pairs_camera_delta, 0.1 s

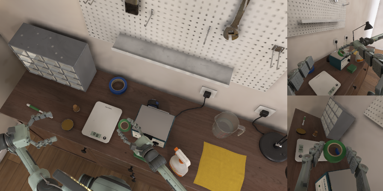R -88 151 1248, -60 -57 56, 68 -73 -3, 60. L -378 127 1093, 93 -29 21, 36 74 -57, 116. Camera 1442, 0 -42 -91

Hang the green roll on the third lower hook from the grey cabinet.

R: position x=+23 y=-36 z=-30 rotation rx=+9.0 ry=+0.3 rz=+2.1 grip=-14 | L: position x=+0 y=+0 z=+0
